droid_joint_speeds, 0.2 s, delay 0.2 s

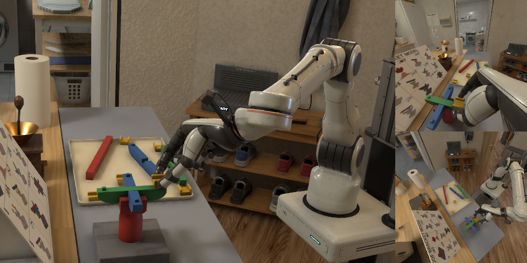R joints -35 25 74 -84 108 118, 696 186 175, 60 -10 -80, -16 -99 0, 14, tips 21 41 177, 22 90 178, 10 64 89, -14 60 79, -31 59 72. Torso joints 405. Base. Camera 1127 1222 709, -41 -84 -35, -91 41 7

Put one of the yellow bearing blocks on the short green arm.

[0.00, 0.00, 0.00, 0.00, 0.00, 0.00, 0.86, -0.001, -0.017, 0.001, 0.000, 0.010, 0.001, 0.000, 0.000, 0.000, 0.000, 0.000, 0.000, 0.000, 0.000, 0.000, 0.000, 0.000, 0.000, 0.00]
